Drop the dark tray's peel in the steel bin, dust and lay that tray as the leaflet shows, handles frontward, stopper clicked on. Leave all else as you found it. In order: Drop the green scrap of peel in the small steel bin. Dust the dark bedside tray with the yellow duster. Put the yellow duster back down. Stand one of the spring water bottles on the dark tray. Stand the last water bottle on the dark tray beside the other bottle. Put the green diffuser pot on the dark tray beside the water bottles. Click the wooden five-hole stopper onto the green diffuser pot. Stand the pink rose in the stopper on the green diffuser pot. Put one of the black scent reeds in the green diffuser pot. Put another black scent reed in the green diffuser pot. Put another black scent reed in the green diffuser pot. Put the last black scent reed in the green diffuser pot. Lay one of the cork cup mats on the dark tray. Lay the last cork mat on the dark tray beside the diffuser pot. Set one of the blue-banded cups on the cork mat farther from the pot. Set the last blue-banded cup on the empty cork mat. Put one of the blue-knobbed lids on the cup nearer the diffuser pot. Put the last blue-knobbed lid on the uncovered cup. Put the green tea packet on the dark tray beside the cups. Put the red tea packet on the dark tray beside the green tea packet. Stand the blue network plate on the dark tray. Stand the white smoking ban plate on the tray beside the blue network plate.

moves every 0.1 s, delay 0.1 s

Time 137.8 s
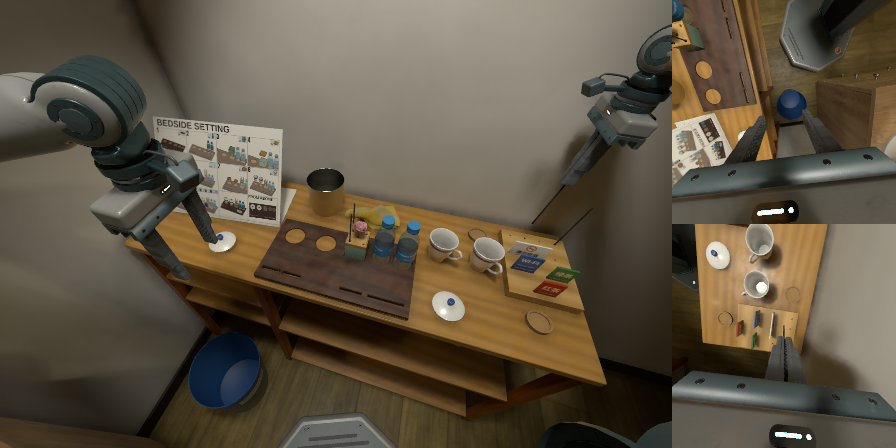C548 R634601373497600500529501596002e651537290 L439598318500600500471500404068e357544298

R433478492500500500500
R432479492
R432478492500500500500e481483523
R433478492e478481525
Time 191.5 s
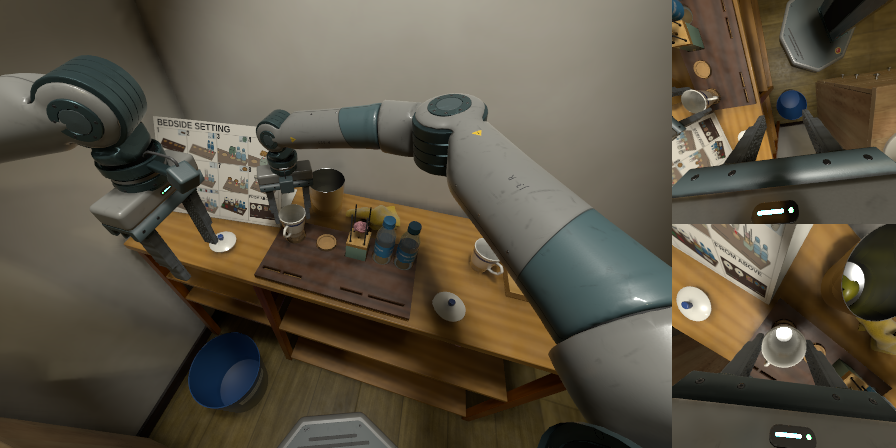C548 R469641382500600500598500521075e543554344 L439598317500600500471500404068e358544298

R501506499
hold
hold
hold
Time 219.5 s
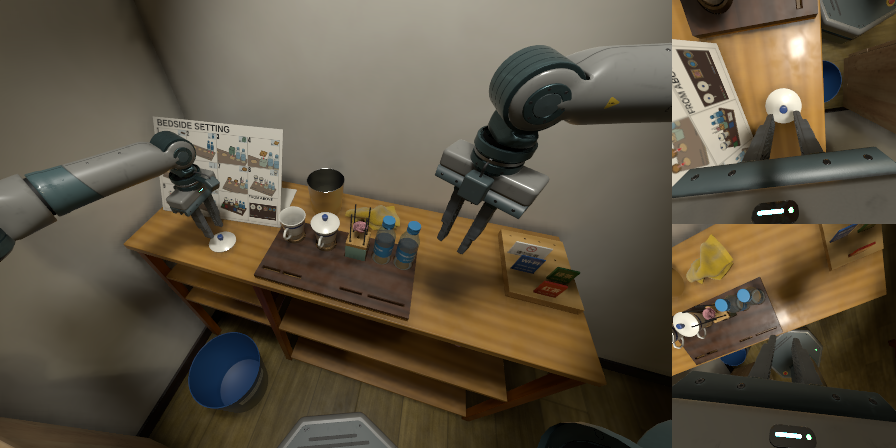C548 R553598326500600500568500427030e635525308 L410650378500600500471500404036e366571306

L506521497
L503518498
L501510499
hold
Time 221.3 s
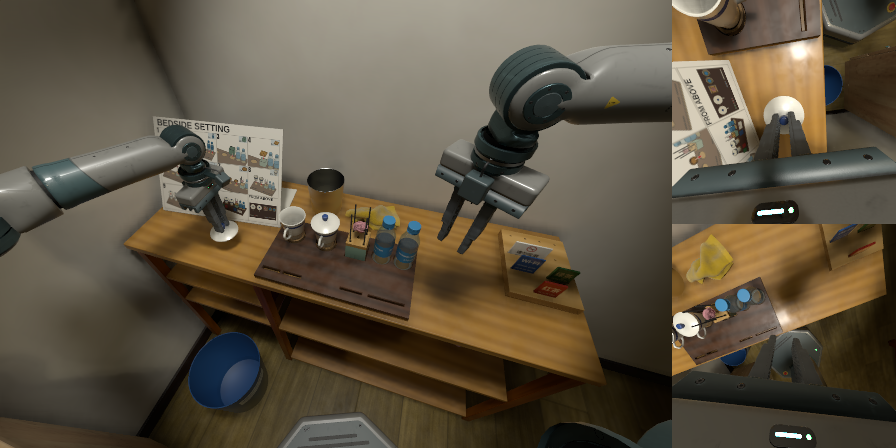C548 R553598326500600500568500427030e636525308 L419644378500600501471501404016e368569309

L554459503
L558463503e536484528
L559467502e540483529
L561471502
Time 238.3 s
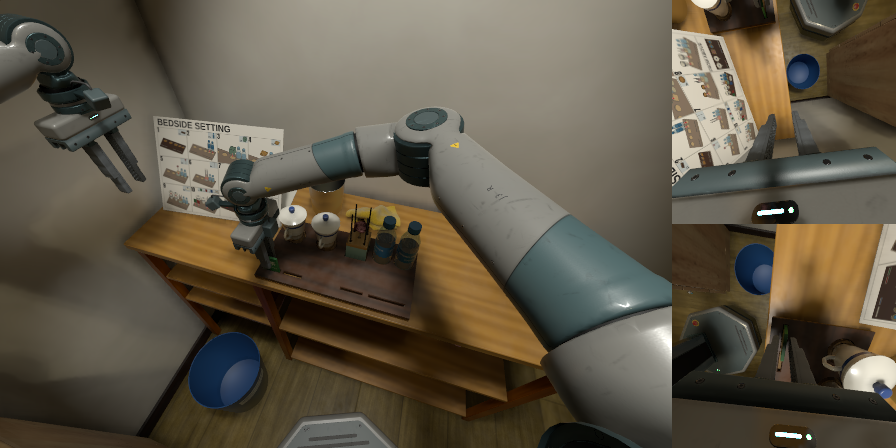C548 R455651351500600500529500596018e536559343 L386598367500600500471500404030e352548290

R501488499500500500506
R504476499
R517467497
R533465494
R550470492
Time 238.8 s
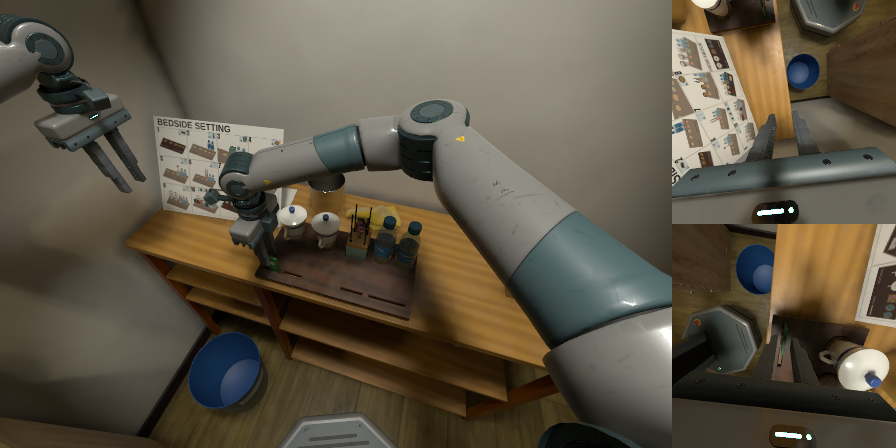C548 R456647351500600500529500596024e538555344 L386598367500600500471500404030e352547290

R561477491
R567484490
R568488489
R569490489
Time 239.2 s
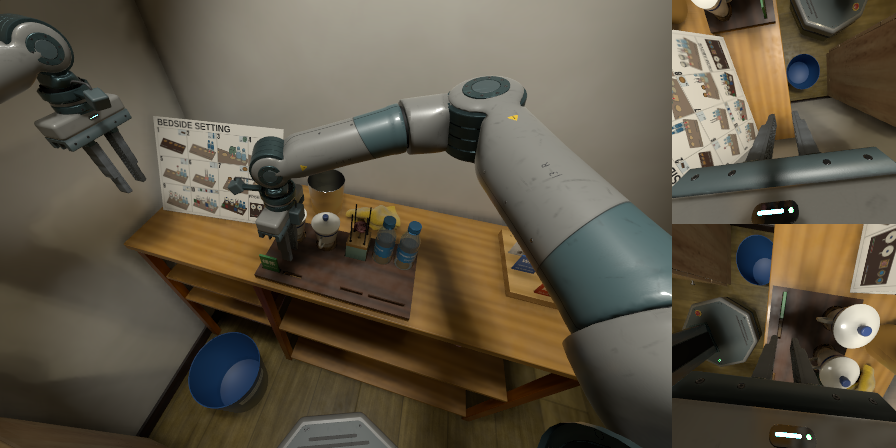C548 R474637349499600501529500596024e557548346 L386598367500600500471500404030e352548290

R569491488
R569491489
R569491489
R569492489e564492482
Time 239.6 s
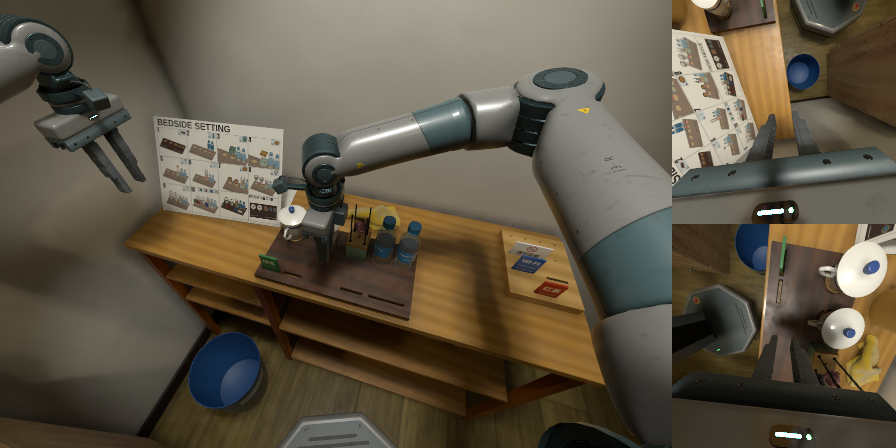C548 R496634345499600501529500596024e579545344 L386598367500600500471500404030e351548290

R569492489e564491478
R569491489
R569491489
R569493489
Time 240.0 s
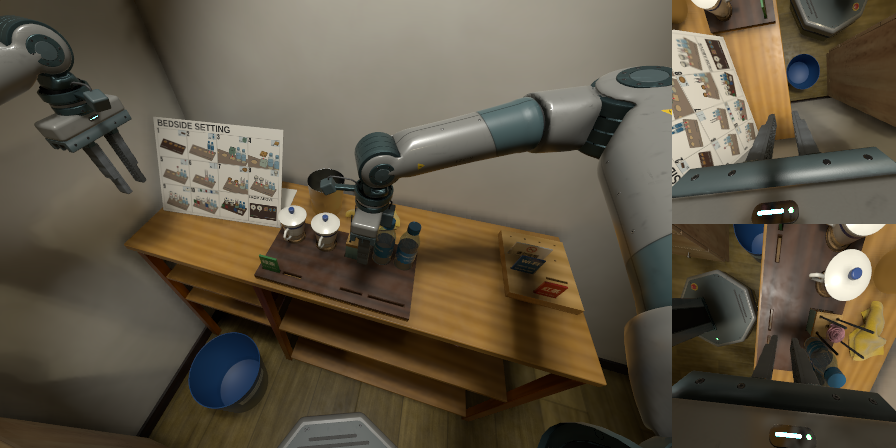C548 R519631342499600501529500596024e601543337 L385598367500600500471500404030e351548290

R569494489
R569495490e561499457
R569496490e559501453
R569498491e555502450
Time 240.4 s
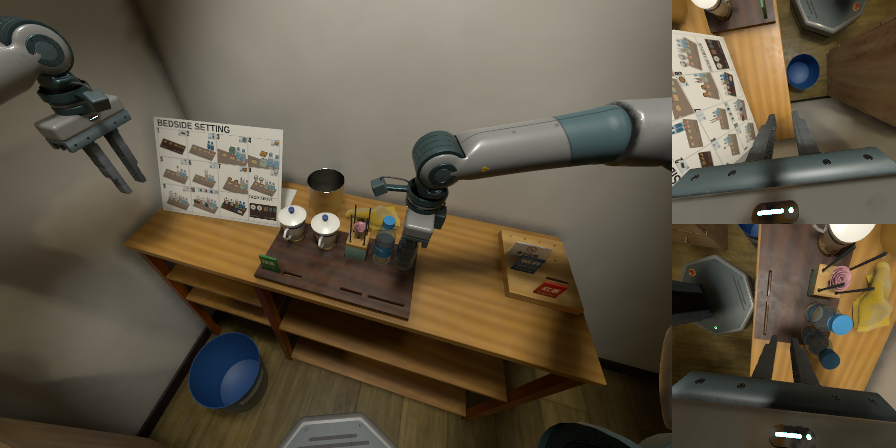C548 R542629339499600500529500596024e623542324 L385598367500600500471500404030e351548290

R569501491e551505448
R569503492
R569504492
R569506492
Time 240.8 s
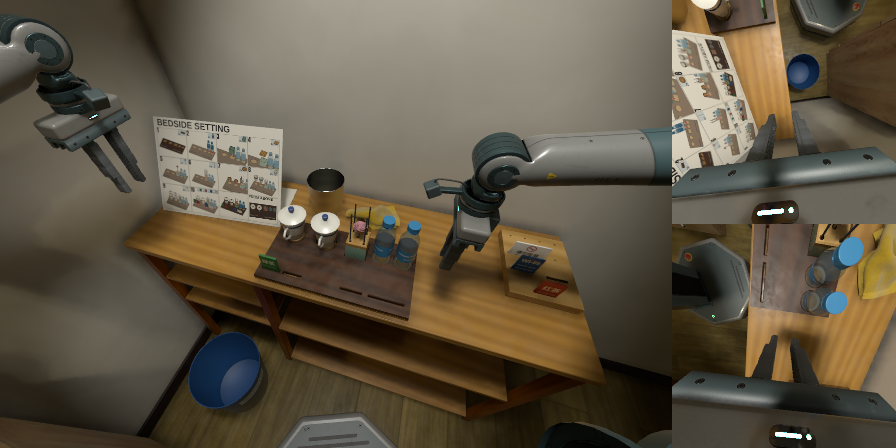C548 R564629337499600500529500596024e642543306 L385598367500600500471500404030e351548290

R568507493
R568509493
R568510494
R568511494
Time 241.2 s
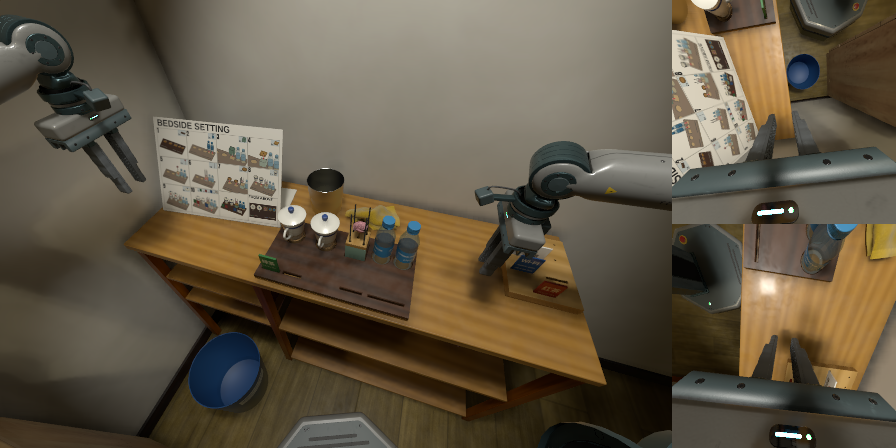C548 R587632335499600500529500596024e655548286 L385598367500600500471500404030e351548291

R568511494
R568511494
R567511495
R566511494
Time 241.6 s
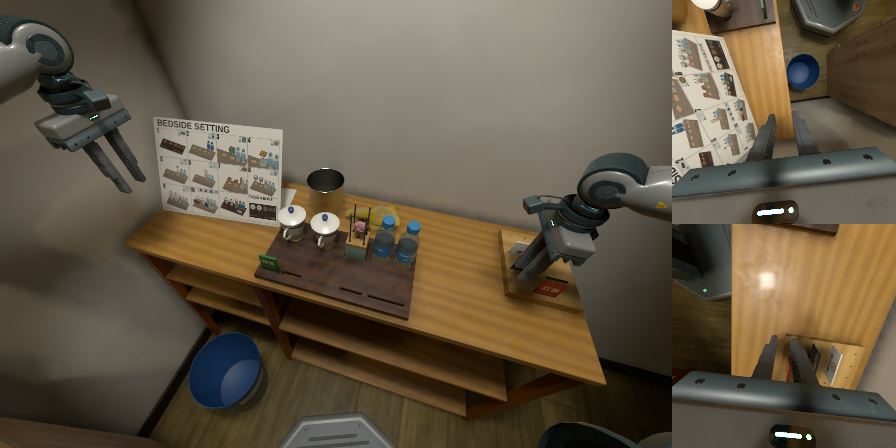C548 R610635333499600500529500596024e662552268 L385598367500600500471500404030e351548291

R563511495
R554508495
R542506496
R525503497
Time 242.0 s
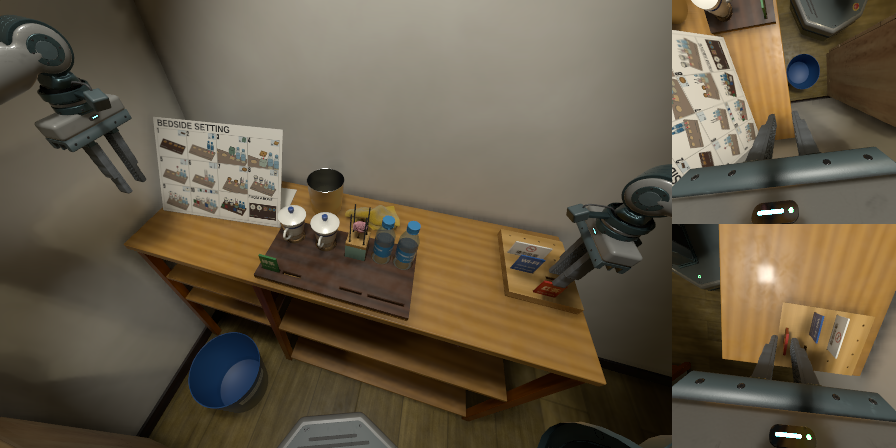C548 R631639332499600500529500596024e665555256 L385598367500600500471500404030e351548291

hold
hold
hold
R500499499
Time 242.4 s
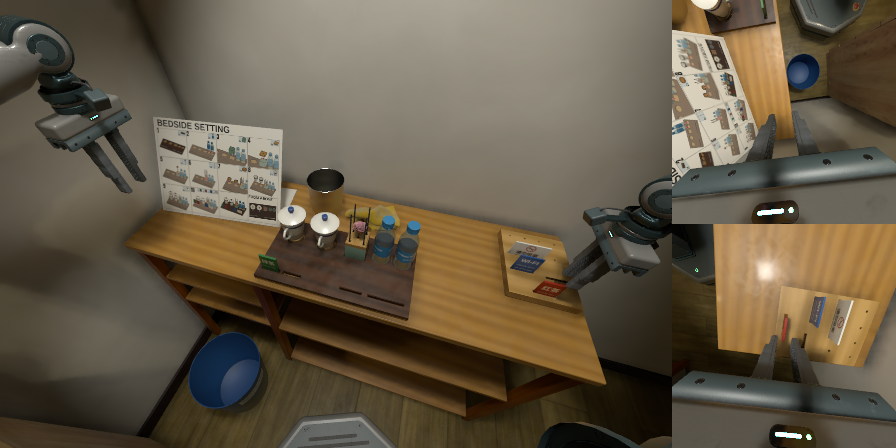C548 R637640331500600500529500596024e665555253 L385598367500600500471500404030e351548291

hold
R496501500
R490505501
R487512502
R488522502500501500500
R492526501
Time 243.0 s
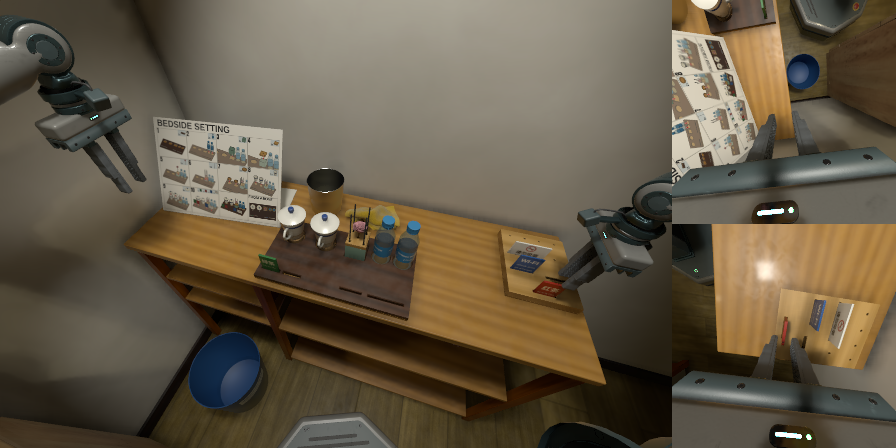C548 R635642332500600500529500596024e665555255 L385598367500600500471500404030e351548291

R496524500
R498517499
R499509499
hold
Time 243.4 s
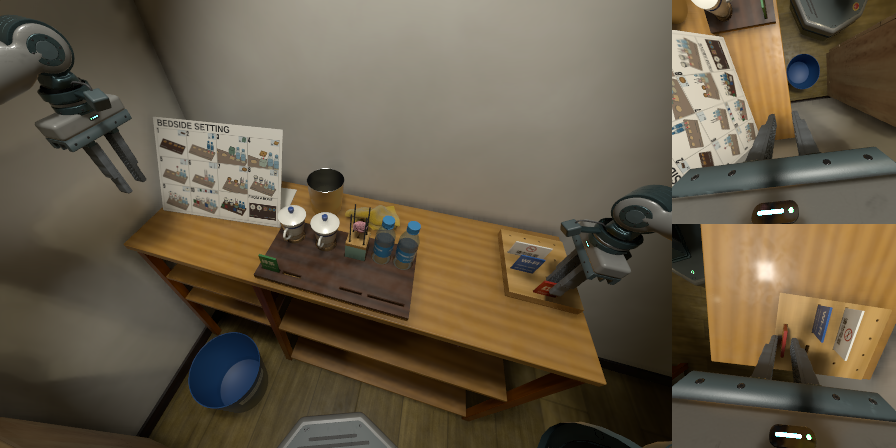C548 R633650332500600500530500595024e664556258 L385598367500600500471500404030e351548291

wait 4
R499499499
hold
R498499499
hold
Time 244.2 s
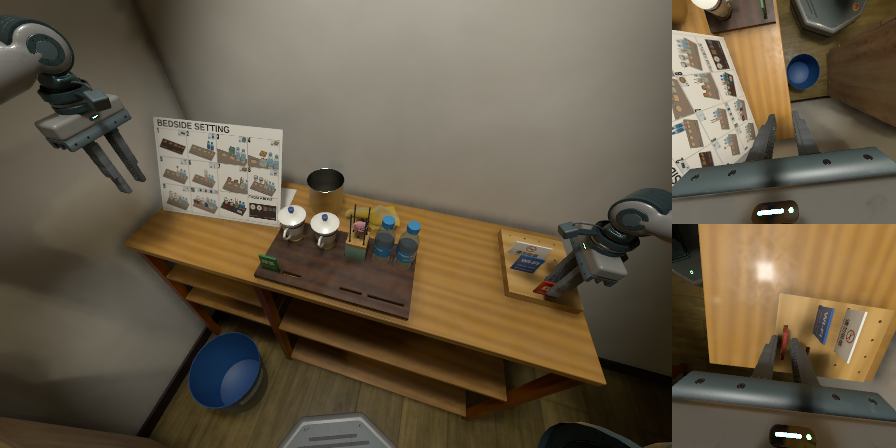C548 R633651332500600500530500595024e664556258 L385598367500600500471500404030e351548291

hold
hold
R500499499500500500482
hold
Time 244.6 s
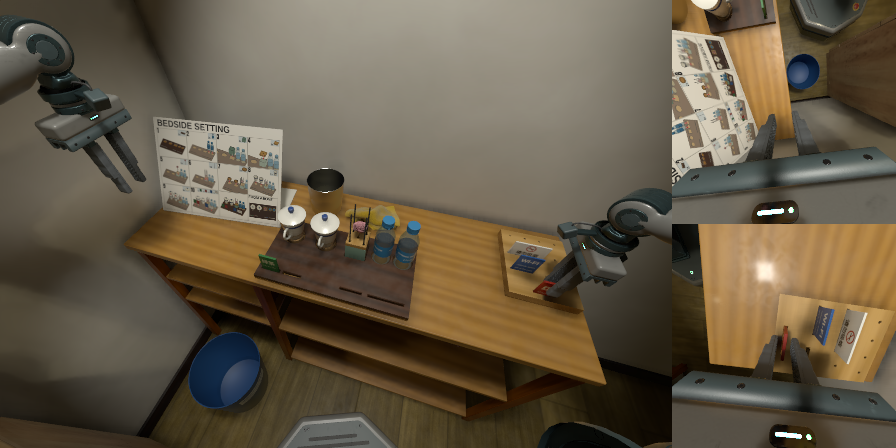C548 R633651332500600500530500595024e664556258 L385598367500600500471500404030e351548291

hold
hold
R500497499
R500488499
R499475499
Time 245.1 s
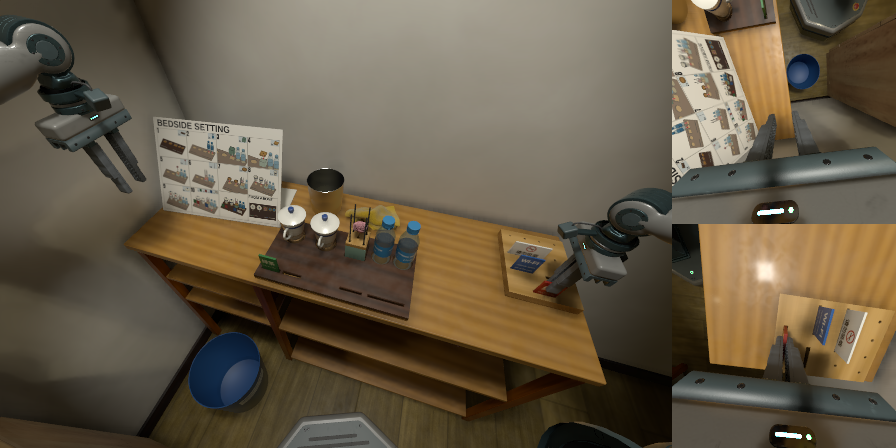C548 R633651332500600500530500595005e664556258 L385598367500600500471500404030e351548291

R498459499
R494448499
R482446501
R466452502
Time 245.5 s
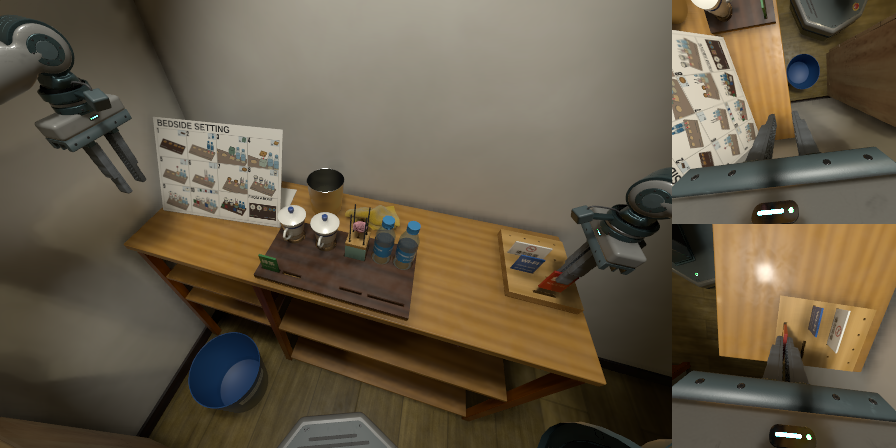C548 R632638333500600500530500595005e665555256 L385598367500600500471500404030e351548291

R450467504
R439481504
R434491505500499500500
R432496505e486492550 Le502500502
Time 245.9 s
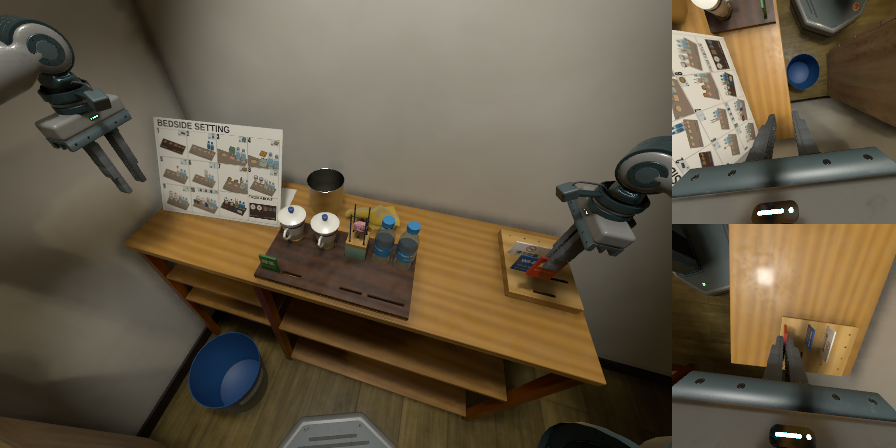C548 R618628334500600500530500595005e664553262 L385598367500600500471500404030e351548291

R432499504e482491554
R432499504
R432500504
R431500505
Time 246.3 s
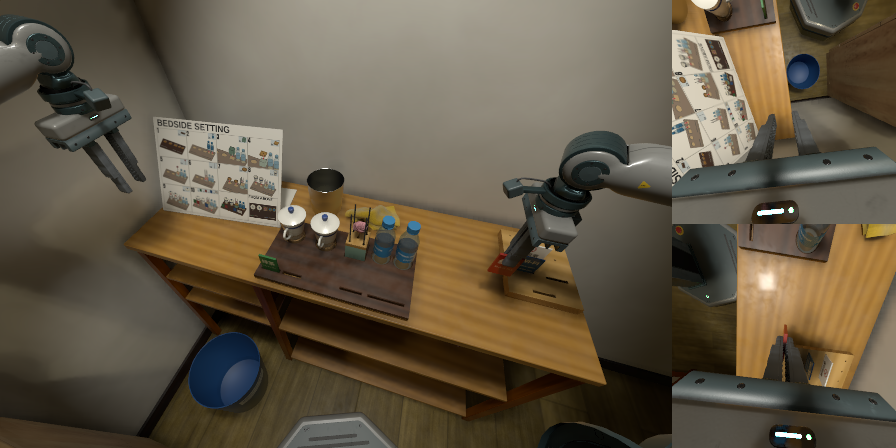C548 R593627336501600500530500595005e658550279 L385598367500600500471500404030e351547291

R432501505e464495562
R431501505e461494561
R432500505
R432500504
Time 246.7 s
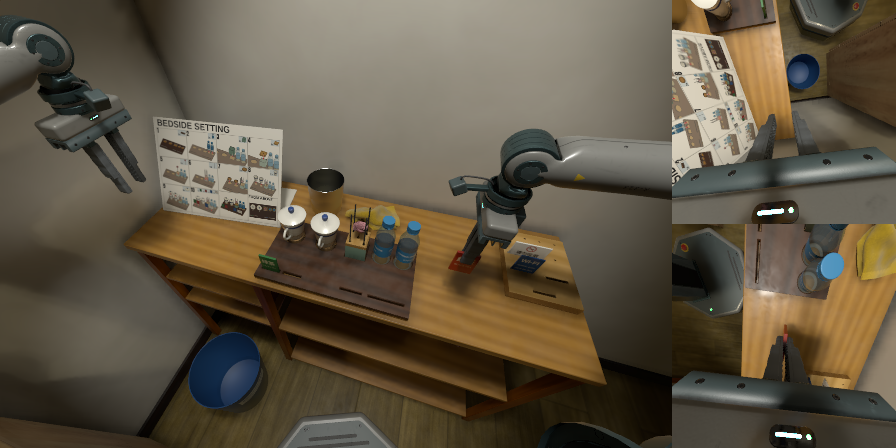C548 R570628338500600500530500596005e648548299 L385598367500600500471500404030e351547290

R432500504
R432501504e446499553
R432501505e442498550
R432501505
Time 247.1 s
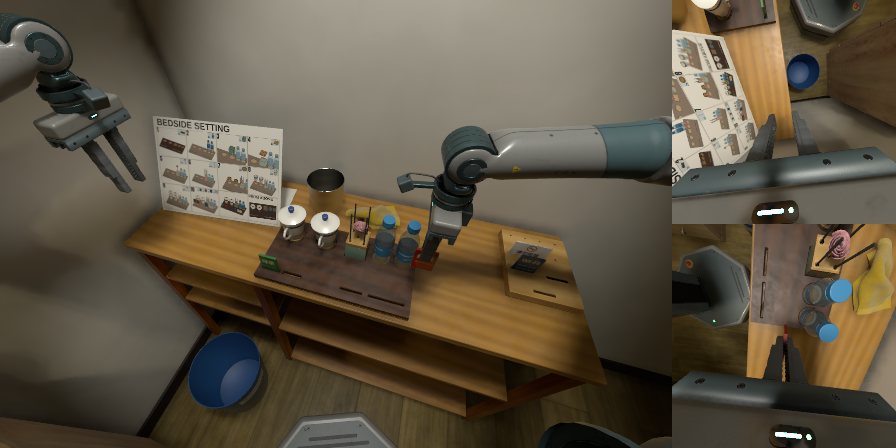C548 R551628340501600500530500595005e631547318 L385598367500600500471500404030e351547290

R432501505
R433500504
R433500504
R433501505e433501530
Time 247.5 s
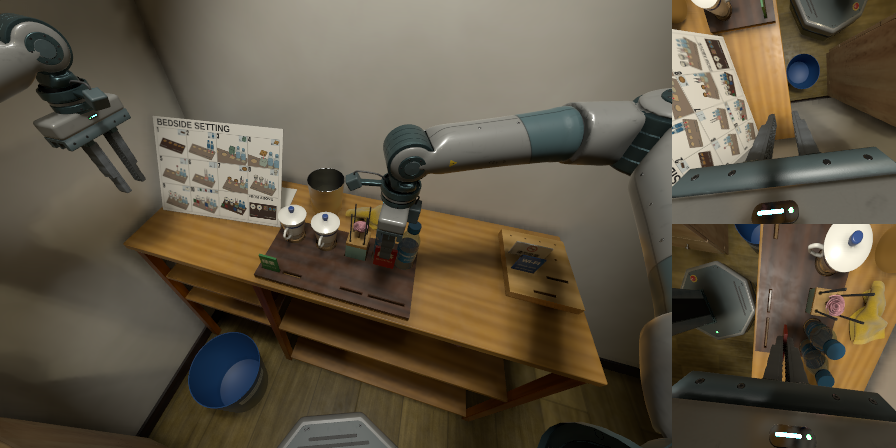C548 R525628342501600500530500595005e611547332 L385598367500600500471500404030e351547290

R432501505
R433501505
R433503504
R434504505
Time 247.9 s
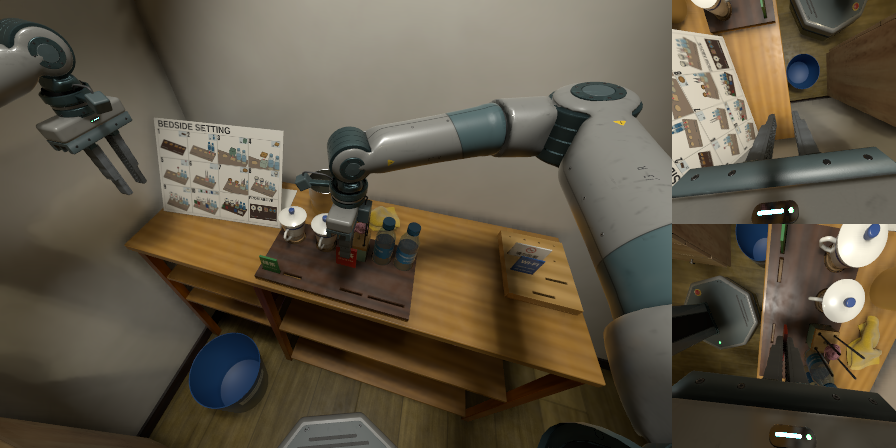C548 R503630344501600500530500596005e589549342 L385599367500600500471500404030e351548290

R434508505
R436513505
R442523504
R450531504501499501500
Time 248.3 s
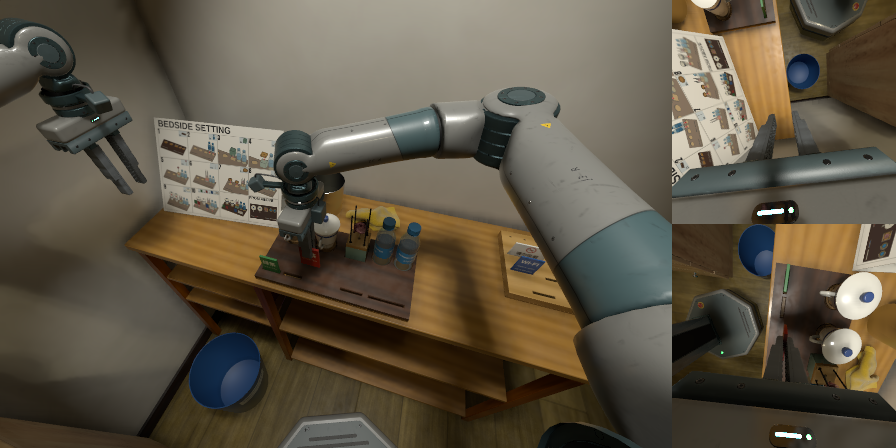C548 R481634346501600500530500595005e567552346 L386599367500600500471500404030e351548290

R467535502e464522499
R482532501
R495521500
hold
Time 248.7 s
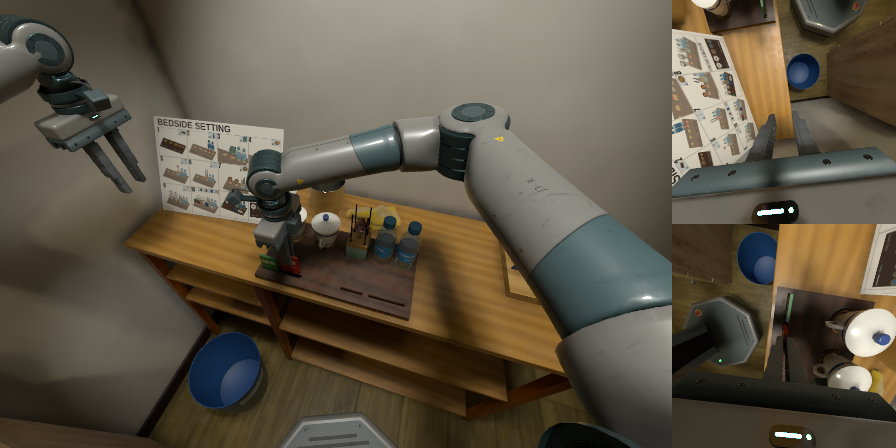C548 R469643346500600500529500596005e553558345 L386598367500600500471500404030e352547290

hold
R501500499
hold
hold
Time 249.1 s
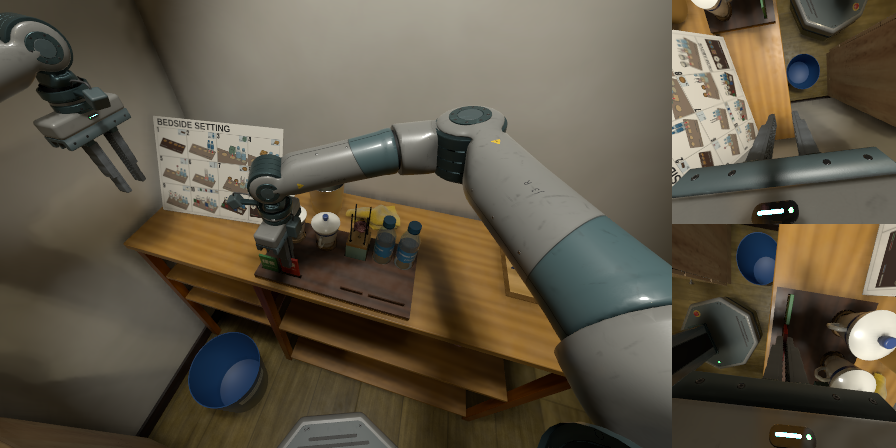C548 R469645347500600500529500596005e552559345 L386598367500600500471500404030e352547290

hold
hold
R502499499
hold
R502499499
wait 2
R501500499
R502502500
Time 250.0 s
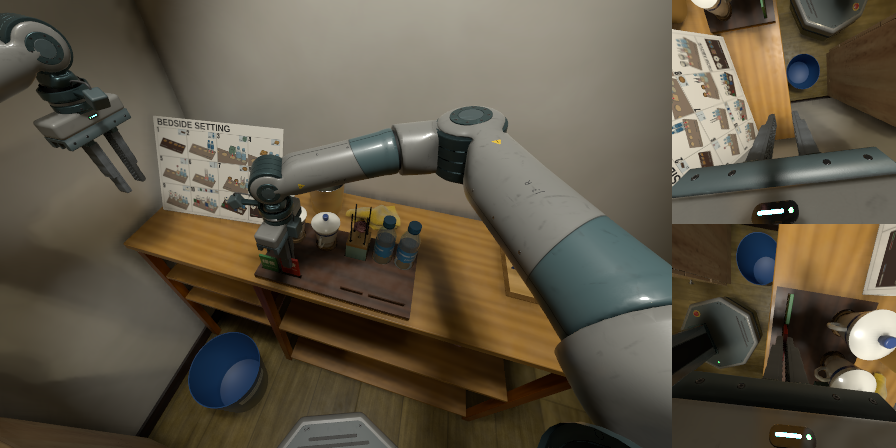C548 R469645347500600500529500596005e553559345 L386598367500600500471500404030e352547290

R502505500
R502506500
R501506499
R501506499
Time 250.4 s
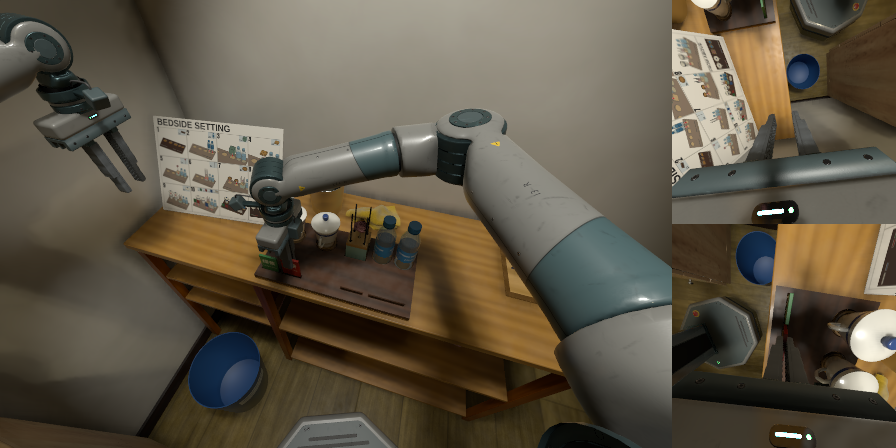C548 R470647347500600500529500596005e553560345 L386598367500600500471500404030e352547290

R501507499
R501507499
R501507499
hold
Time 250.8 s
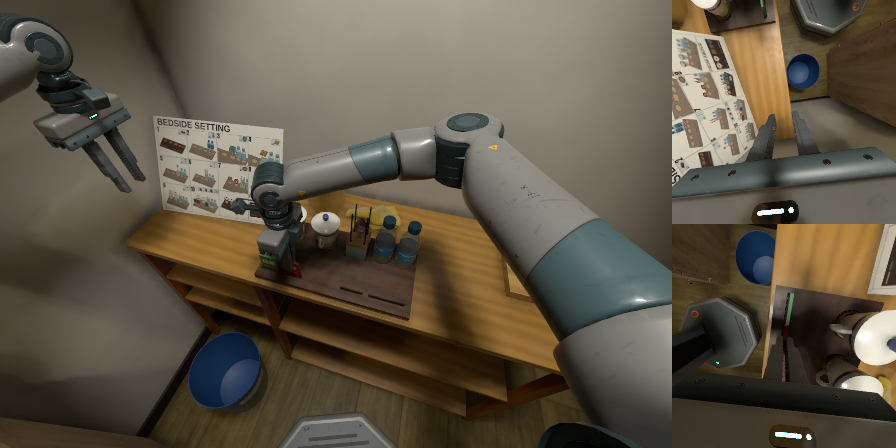C548 R470649347500600500529500596005e553562345 L386598367500600500471500404030e352547290

R501502499
hold
hold
R501500499500500500513
hold
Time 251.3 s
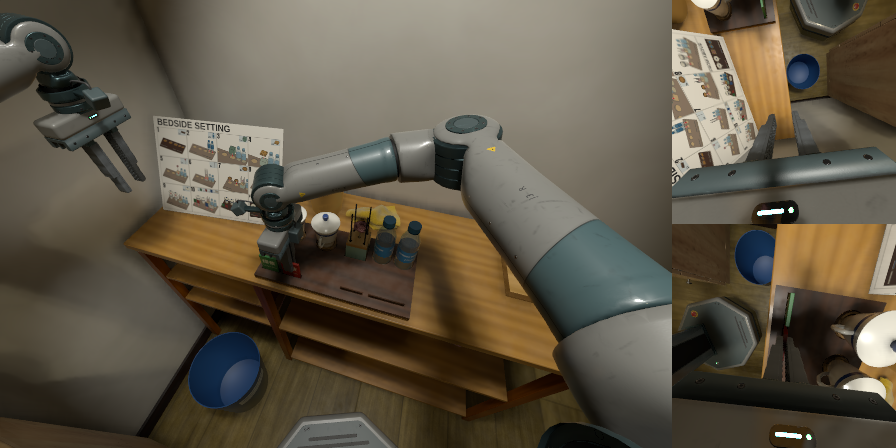C548 R470650347500600500529500596008e552563345 L386598367500600500471500404030e352547290

hold
hold
hold
hold
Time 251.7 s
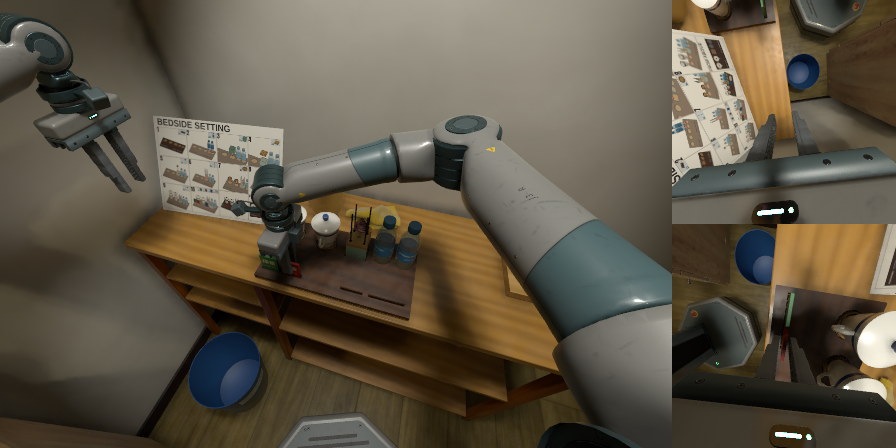C548 R470650347500600500529500596018e552563345 L386598367500600500471500404030e352547290

hold
R501488499500500500506
R504476499
R515463497
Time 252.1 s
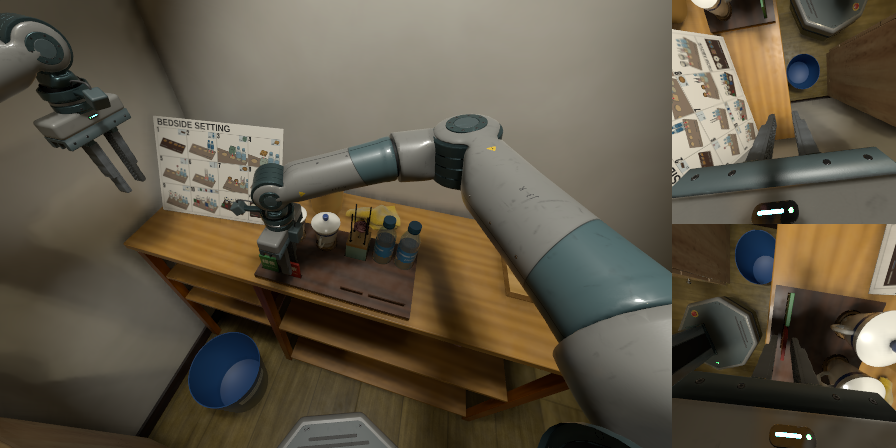C548 R470650347500600500529500596024e552562345 L386598367500600500471500404030e352547290

R530459495
R546463492
R559473491
R566482490
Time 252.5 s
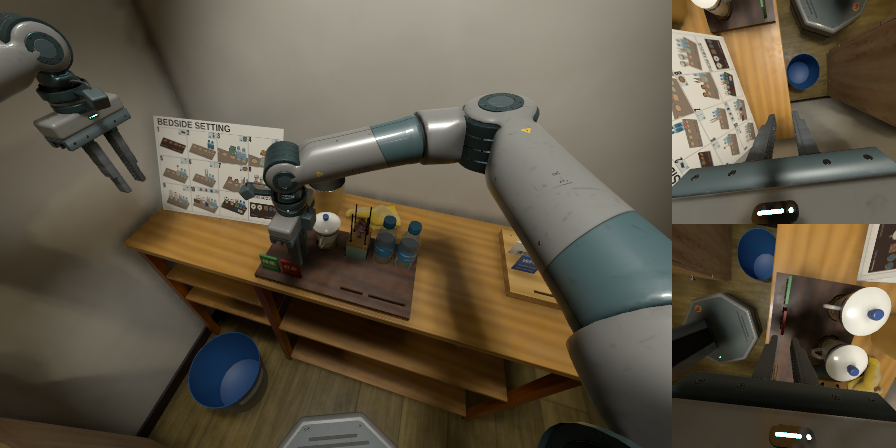C548 R478638346500600501529499596024e561554346 L386598367500600500471500404030e352547290

R569488489
R570492489e565491487
R570494489 Le502501502
R571495489
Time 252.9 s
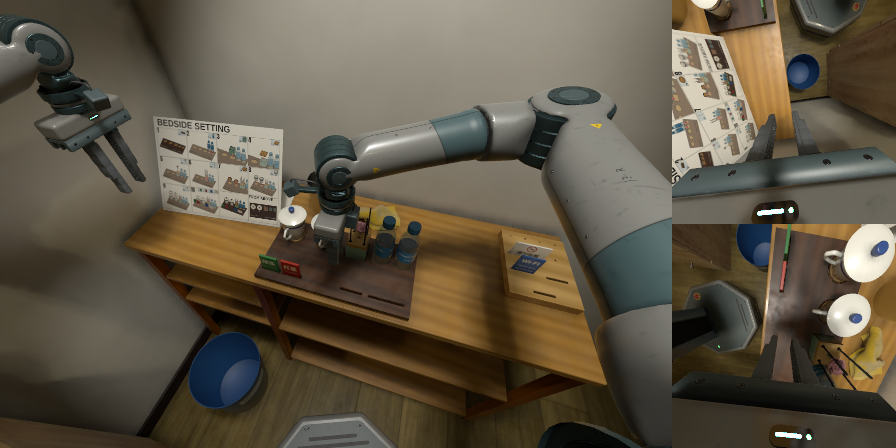C548 R502633342500600501529499596024e583552343 L386599367500600500471500404030e351548290

R571496488e568495474
R571494489499501499500
R571494489
R570496489
